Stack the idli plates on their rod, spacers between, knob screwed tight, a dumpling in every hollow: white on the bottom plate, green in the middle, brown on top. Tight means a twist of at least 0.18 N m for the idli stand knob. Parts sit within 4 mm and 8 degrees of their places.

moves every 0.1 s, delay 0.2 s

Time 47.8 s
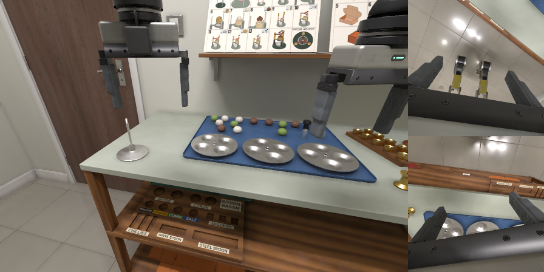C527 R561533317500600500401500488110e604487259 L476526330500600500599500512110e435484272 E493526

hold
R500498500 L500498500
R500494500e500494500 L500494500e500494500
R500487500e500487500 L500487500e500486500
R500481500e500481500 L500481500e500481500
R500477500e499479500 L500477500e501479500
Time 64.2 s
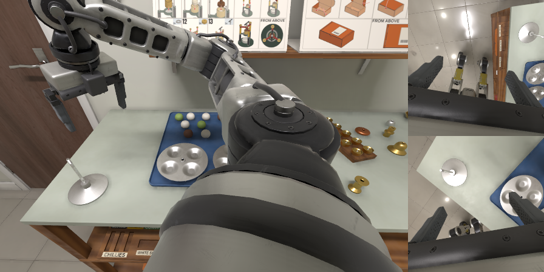C540 R439559336482597514563500578110e509534355 L398520255500600500536500593110e430478192 E431540

R514512504503518502462
R515513508503518503500
R516513512503517502500
R517513517503517502500
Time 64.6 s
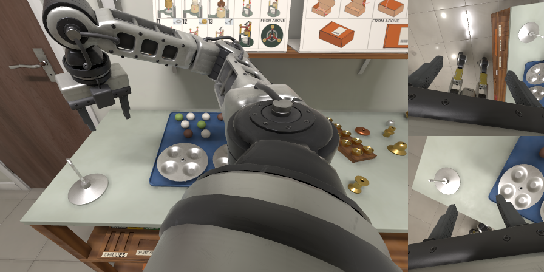C540 R444564337483596523581500559054e513535355 L398520255500600500536500593110e430478192 E431540

R517514521503518502500
R518515525504518501500
R519515528504517501500
R519515532504517501500
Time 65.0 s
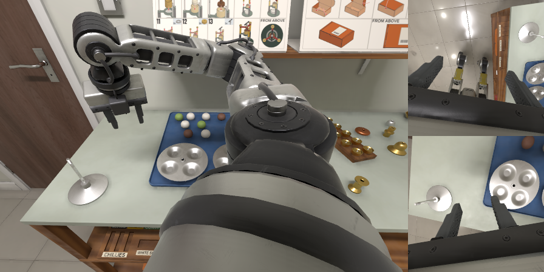C540 R452570344488594531593500536052e521536355 L398520255500600500536500593110e430478192 E431540

R520516536504518500500
R519516540504518500500
R519517543504517500500
R519518545504517500500
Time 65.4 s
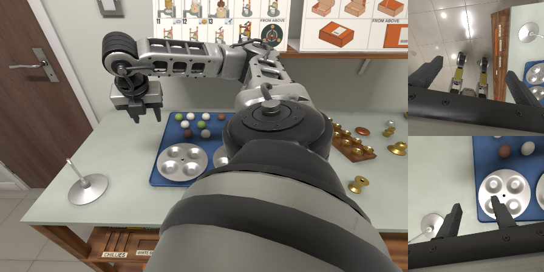C540 R460577359496592539600500510052e531536354 L398520255500600500536500593110e430478192 E431540

R518518546504516500500
R517519546504516500500
R517520546504515499500
R516521545503514499500
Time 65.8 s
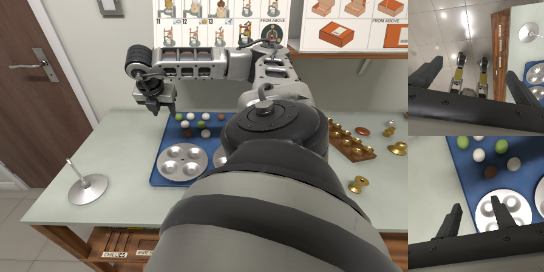C540 R468584379507590544599500485052e536535353 L398520255500600500536500593110e430478192 E431540

R514523544503514499500
R513525543503514499500
R512529541503513499500
R509533536503513499500
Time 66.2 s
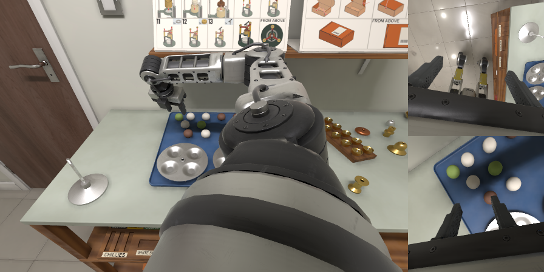C540 R475594398518587545593500463052e534537354 L398520255500600500536500593110e430478192 E431540

R507535528503512499500e477512502
R504531517502508499500
R501523508502505500500
R500514502501503500500
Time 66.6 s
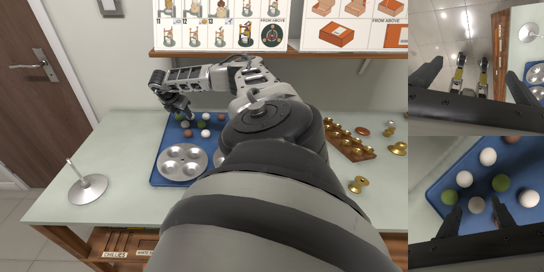C540 R479608413528585544584500446052e526542355 L398520255500600500536500593110e430478192 E431540

hold
hold
hold
hold
R499508500500500500497
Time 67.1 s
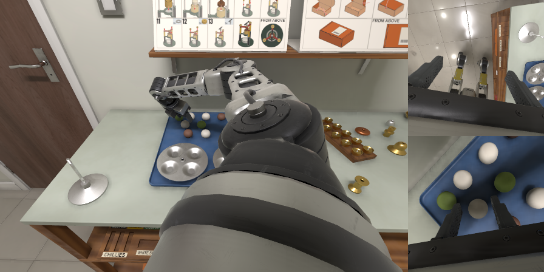C540 R479613414530585544582500443052e522545355 L398520255500600500536500593110e430478192 E431540

R499515500
R499517499500500500497
R499513500
R500509500500500500497
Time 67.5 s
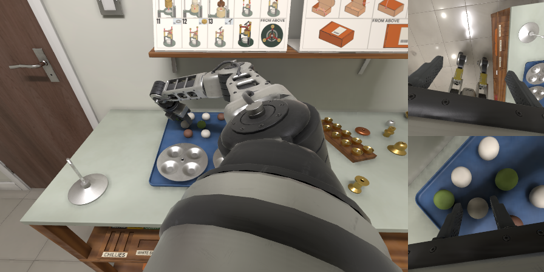C540 R479617414530585544582500443046e521546354 L398520255500600500536500593110e430478192 E431540

R500505500
R500502500
hold
R500500500500500500497
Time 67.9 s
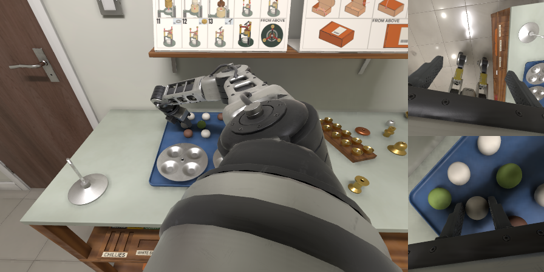C540 R479620414530585544582500443043e520547354 L398520255500600500536500593110e430478192 E431540

hold
R500500500500500500497
hold
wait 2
R500490498500500500497
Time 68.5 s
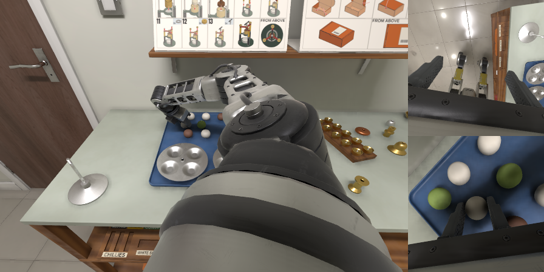C540 R479620414530585544582500443038e520548354 L398520255500600500536500593110e430478192 E431540

R499479494
R498472482
R496471469
R495479459500500499497
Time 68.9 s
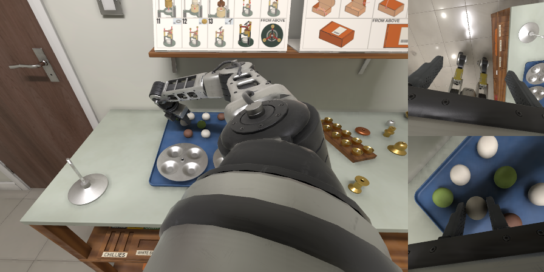C540 R479615412530585544582500443036e521546354 L398520255500600500536500593110e430478192 E431540

R494489453
R493496450499500500500
R494499449
R494503450
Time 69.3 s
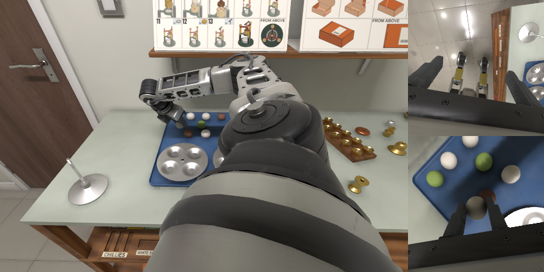C540 R476607394530584544583500444035e528542354 L398520255500600500536500593110e430478192 E431540

R494506454500500499497
R495510465
R498511477
R499507489499501500500
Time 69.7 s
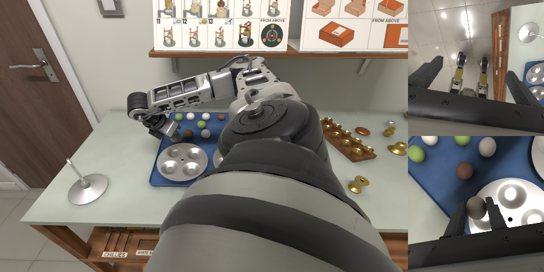C540 R474608373530584544583500444034e527543354 L398520255500600500536500593110e430478192 E431540

R499503496
hold
hold
R500507501
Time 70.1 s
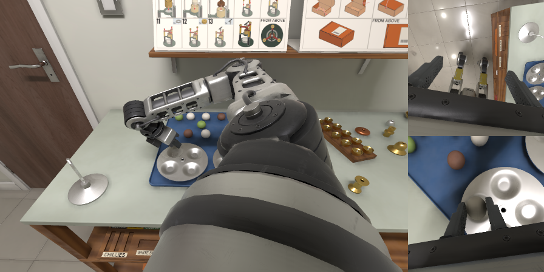C540 R473611369530585544582500443033e526544354 L398520255500600500536500593110e430478192 E431540

R499515502500500501500
R499517502e496502500
R499513501e496501500
R499508500e497501500
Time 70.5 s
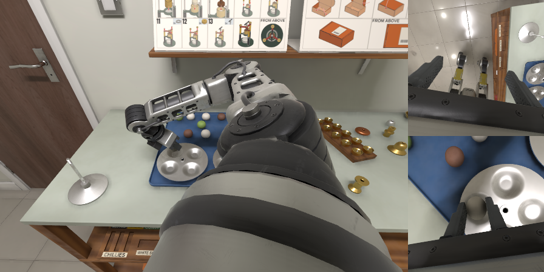C540 R473615370530585543582500443033e525545354 L398520255500600500536500593110e430478192 E431540

R500506499500500500518
R500503500
hold
hold
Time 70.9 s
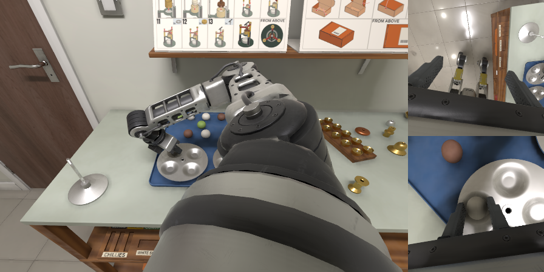C540 R473618370530585544582500443051e524546354 L398520255500600500536500593110e430478192 E431540

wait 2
R501490503
R502479509
R504476524
R507479539
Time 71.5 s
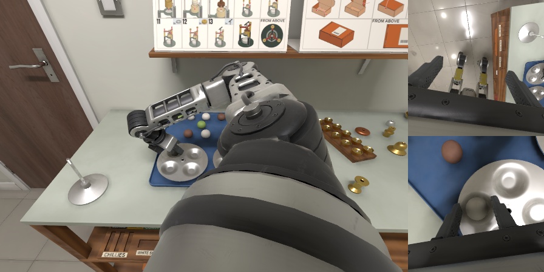C540 R473617370530585544582500443051e524546354 L398520255500600500536500593110e430478192 E431540

R509486548
R510492552
R510496553
R510499553
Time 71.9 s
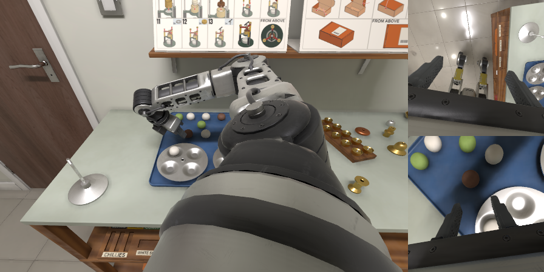C540 R476608385530585543582500443051e528542354 L398520255500600500536500593110e430478192 E431540

R510502553
R510503553
R509505551
R508508547
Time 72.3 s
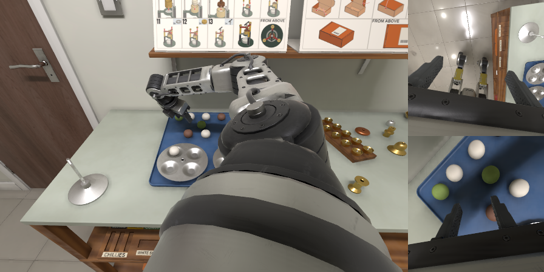C540 R480608408530585543582500443051e527542354 L398520255500600500536500593110e430478192 E431540

R506510536
R504511523
R501508511
hold
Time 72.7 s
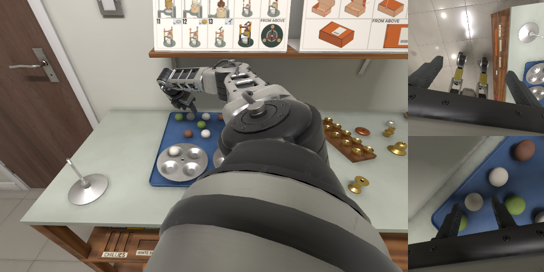C540 R484611427530585543582500443051e517546354 L398520255500600500536500593110e430478192 E431540

hold
R500500500
R500501501500500500497
R500509500
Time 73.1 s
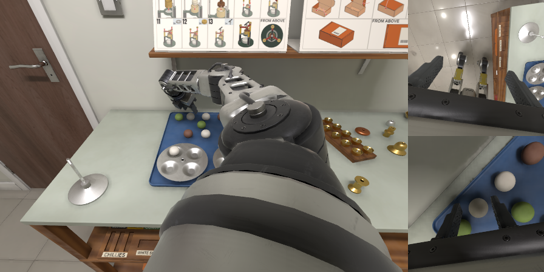C540 R484613430530585543582500443051e514548354 L398520255500600500536500593110e430478192 E431540

R499516500501500499497
R500517500
R499514500500499500497
R500509500
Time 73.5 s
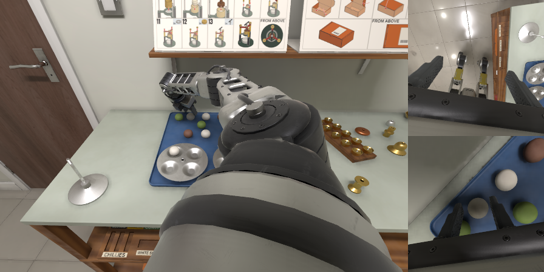C540 R484616430530585544582500443046e513549354 L398520255500600500536500593110e430478192 E431540

R500505500
R500502500
hold
hold
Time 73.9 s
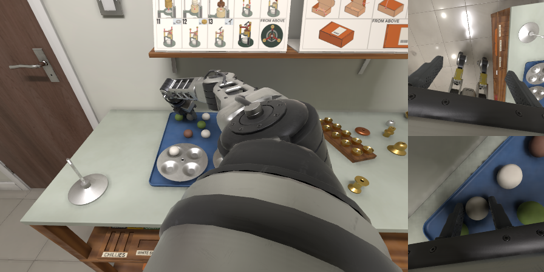C540 R484621430530585544583500444043e511551353 L398520255500600500536500593110e430478192 E431540

R500500500500501500497
hold
R500500500500500500500
R500500500500500500497
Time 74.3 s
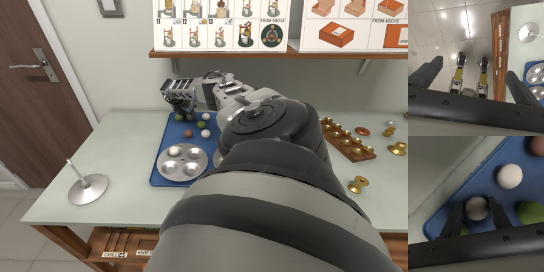C540 R484621430530585544582500443040e511552353 L398520255500600500536500593110e430478192 E431540

hold
hold
R500500500500500500497
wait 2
R500500500500500500497
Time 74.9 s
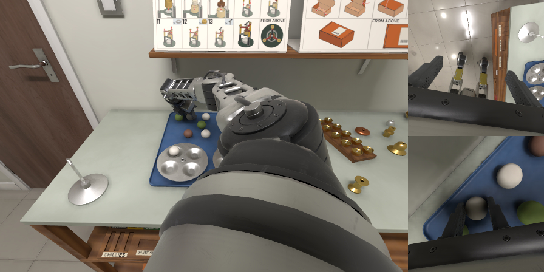C540 R484621430530585544582500443037e511552353 L398520255500600500536500593110e430478192 E431540

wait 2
R500489497
R499478492500499500497
R497473481500497500500
R494474468500495500500
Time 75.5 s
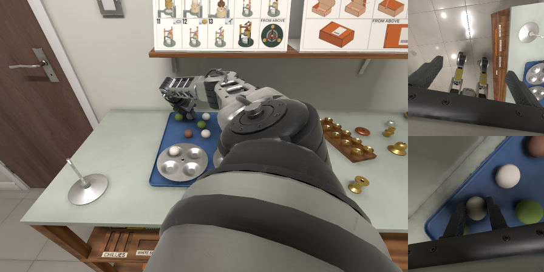C540 R484618429530585544582500443035e512551353 L398520255500600500536500593110e430478192 E431540

R493479458500493500500
R492485452500492500500
R491491450499492500500
R491495449499492500497
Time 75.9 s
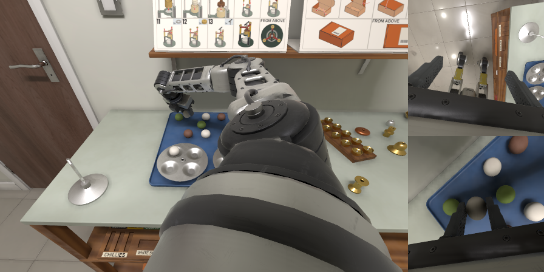C540 R482607415526584547587500451034e526543354 L398520255500600500536500593110e430478192 E431540

R491498448499491500500
R491500447499491500500
R491501448499491500500
R490501448500491500500
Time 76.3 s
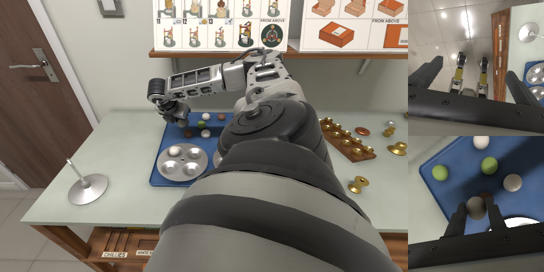C540 R478605393520585550593501463033e535539353 L398520255500600500536500593110e430478192 E431540

R490503448500491499500
R490504448499490499500
R491506450499490500500
R492508453499490500500e486508502
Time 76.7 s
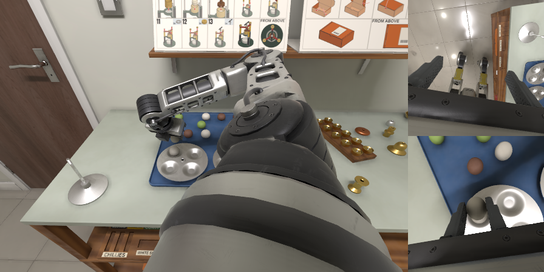C540 R474606370513584552597500476033e535539353 L398520255500600500536500593110e430478192 E431540

R493510464499491500500e486506502
R494511477500493500500
R498508488500496500500
R500503496
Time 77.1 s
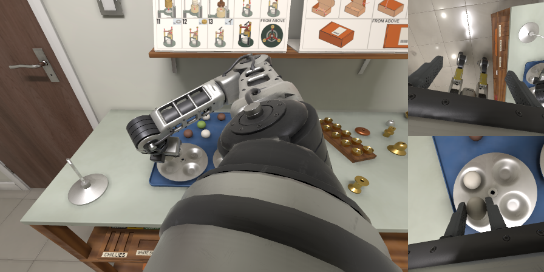C540 R471609353505585553599500490033e530542354 L398520255500600500536500593110e430478192 E431540

hold
hold
R499508501
R499516501
R500517501
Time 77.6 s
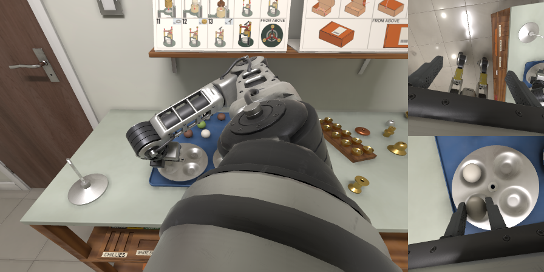C540 R470610351504585553600500492033e529543354 L398520255500600500536500593110e430478192 E431540

R500513501
R500509500
R500506500500499500519
hold
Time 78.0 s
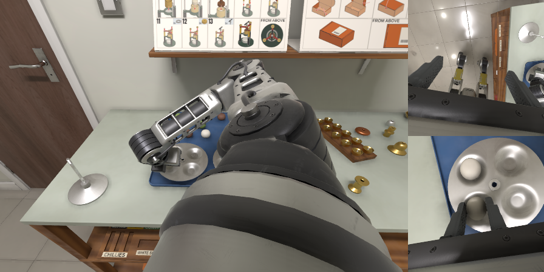C540 R470617351504585553600500492033e527545354 L398520255500600500536500593110e430478192 E431540

hold
hold
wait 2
R500490503
R500481509500501500500
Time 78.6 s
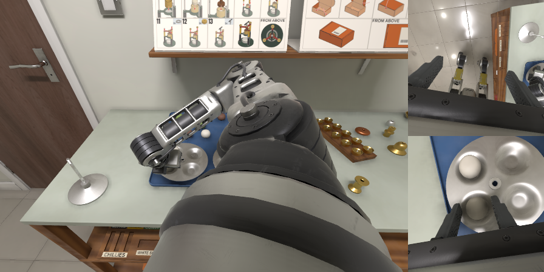C540 R470618351504585553600500493052e527546354 L398520255500600500536500593110e430478192 E431540

R500477523500502500500
R500479536500503499500
R500484545500504500500
R500490548500504500500
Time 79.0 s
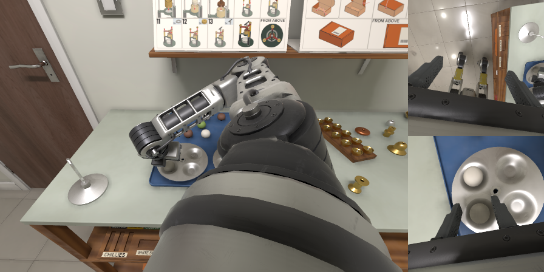C540 R470612356505585553600500491052e530542354 L398520255500600500536500593110e430478192 E431540

R500495549500504500500
R500497549500504500500
R500499550500504500500
R499500550500504500500
